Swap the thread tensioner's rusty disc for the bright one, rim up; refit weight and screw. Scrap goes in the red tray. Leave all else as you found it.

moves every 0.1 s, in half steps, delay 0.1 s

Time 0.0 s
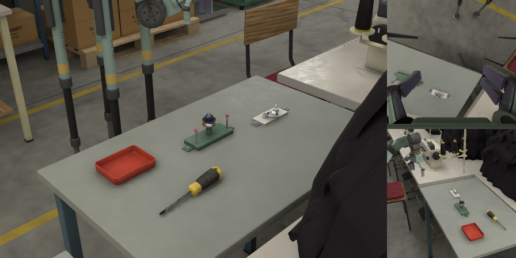C530 R502622627500600500545500589120e540598700

hold
B500499500
B499495500
B499490500
B498485500
B498480500
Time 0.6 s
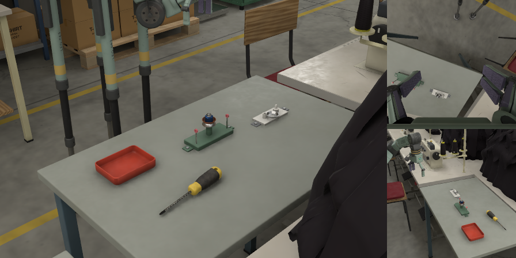C530 R502622625500600500545500589120e539598699

B497475500
B497471500
B496467500
B495463501
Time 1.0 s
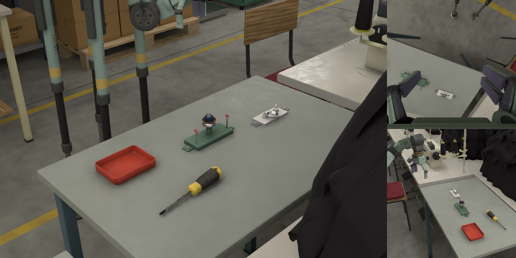C530 R496622617500600500545500589120e534598690

B495461501
B495459500
B495457500
B495456500
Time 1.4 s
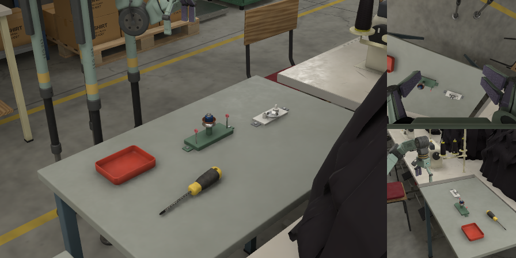C530 R487622604500600500545500589120e525598677

B495454500
B494454500
B494454501
B495457501
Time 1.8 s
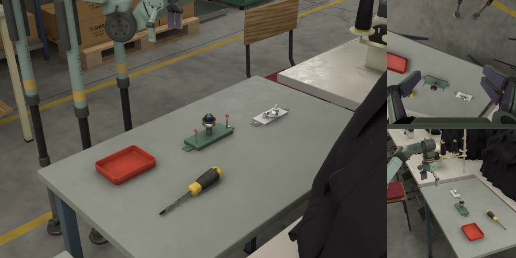C530 R477622588500600500545500589120e515598661

B495458500
B495461500
B495462500
B496466500
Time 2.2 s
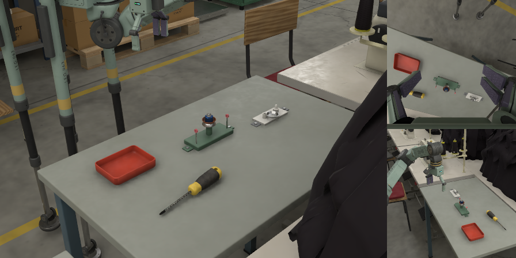C530 R468622574500600500545500590120e505598647

B497470500
B497474500
B497478500
B498483500
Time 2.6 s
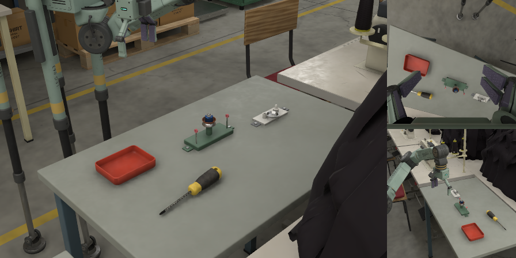C530 R460622563500600500545500590120e498598636

B499488500
B499493500
hold
hold
